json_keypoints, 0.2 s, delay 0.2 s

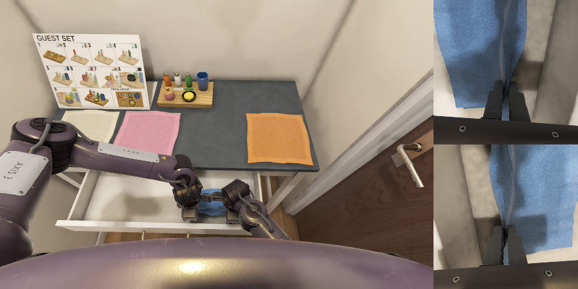R 309 -53 724, 0 0 -100, 100 -2 0, 6. L 318 86 725, 0 0 -100, -100 2 0, 8. Base. Head 0 57. Camera 124 0 1487, 54 0 -84, 0 -100 0
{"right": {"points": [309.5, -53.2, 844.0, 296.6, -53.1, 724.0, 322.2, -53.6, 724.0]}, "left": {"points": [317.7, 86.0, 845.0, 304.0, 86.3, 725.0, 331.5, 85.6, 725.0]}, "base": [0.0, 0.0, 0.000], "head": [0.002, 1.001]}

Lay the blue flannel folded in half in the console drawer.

{"right": {"points": [306.2, -53.6, 839.3, 292.5, -53.6, 719.4, 319.7, -54.1, 719.3]}, "left": {"points": [314.3, 85.8, 841.1, 301.2, 86.2, 721.1, 327.8, 85.6, 721.2]}, "head": [0.003, 1.000]}
